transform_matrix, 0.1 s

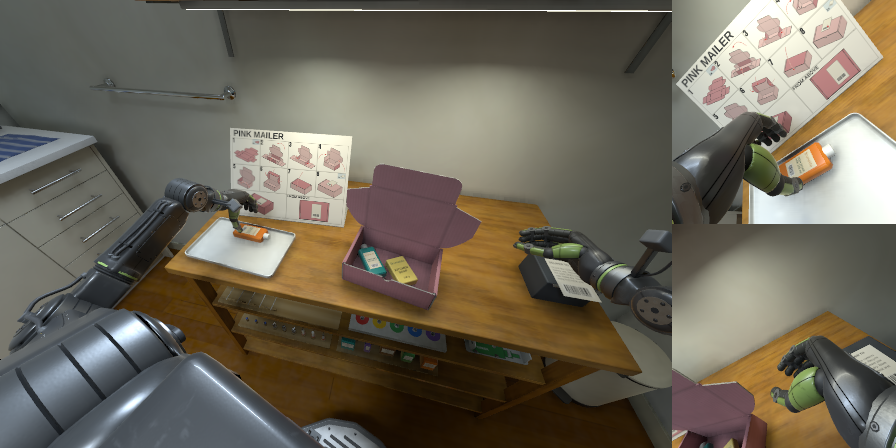R 623 -140 984, 21 88 -43, 97 -24 0, 26, tips 15 26 125, 21 67 125, 4 67 125, -13 68 122, -28 70 109. L 433 562 883, 14 3 -99, -97 -21 -15, 68, tips 15 -5 125, 21 -88 125, 4 -88 125, -13 -88 122, -28 -91 109. Base. Head 30 43. Camera 94 43 1372, 64 37 -68, 50 -86 0
right matrix: 0.101 0.972 0.213 0.623 0.422 -0.235 0.875 -0.140 0.901 0.001 -0.434 0.984; gripper: 0.026; thumb: 0.015 0.026 0.125; index: 0.021 0.067 0.125; middle: 0.004 0.067 0.125; ring: -0.013 0.068 0.122; little: -0.028 0.070 0.109
left matrix: 0.215 -0.966 0.143 0.433 -0.977 -0.213 0.032 0.562 0.000 -0.147 -0.989 0.883; gripper: 0.068; thumb: 0.015 -0.005 0.125; index: 0.021 -0.088 0.125; middle: 0.004 -0.088 0.125; ring: -0.013 -0.088 0.122; little: -0.028 -0.091 0.109
base: 0.000 0.000 0.000
head: 0.526 0.744

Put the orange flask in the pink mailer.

right matrix: 0.101 0.972 0.213 0.623 0.422 -0.235 0.876 -0.140 0.901 0.001 -0.434 0.984; thumb: 0.015 0.026 0.124; middle: 0.004 0.068 0.125; little: -0.028 0.069 0.109
left matrix: 0.238 -0.961 0.142 0.432 -0.971 -0.236 0.035 0.559 0.000 -0.146 -0.989 0.853; gripper: 0.067; little: -0.027 -0.090 0.109
head: 0.524 0.745
